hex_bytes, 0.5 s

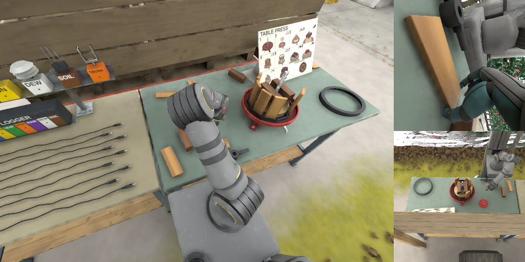R 18 626 350, -52 85 -8, 15 0 -99, 30, tips 13 11 104, 13 69 106, 5 37 62. Base. Camera 638, 0 82 57, 100 0 0

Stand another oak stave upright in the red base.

7377F76398079147FED4380584E7F68077BB7F58008007CC800800800
